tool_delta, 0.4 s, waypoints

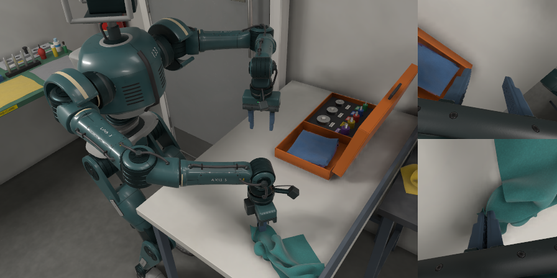R 76 840 644, 1 100 -1, 22 -1 -98, 3. L 109 699 934, 1 100 1, -96 0 27, 52. Base. Camera 879, -6 62 78, 100 9 0

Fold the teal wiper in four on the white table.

R484463475502499486503 L500500500 B500500500
